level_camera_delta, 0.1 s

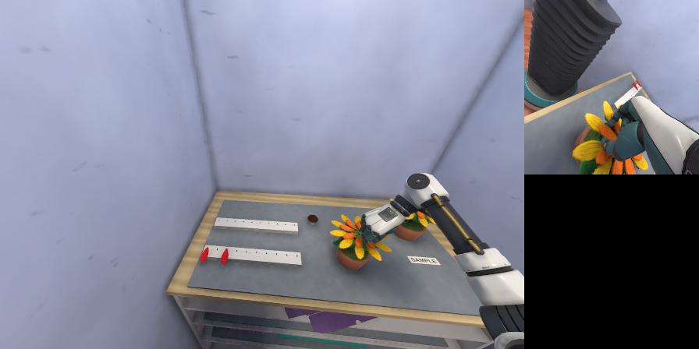R 365 502 381, -3 99 10, -96 0 -29, 13, tips 15 28 124, 16 67 125, 6 44 67, -10 41 61, -22 40 55. Base. Head -10 31. Camera 678, 0 53 85, 100 0 0

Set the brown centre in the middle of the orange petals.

R500497500500500500501t499499500i500500500m500500502r500501502l500500501 B500500500 E500500
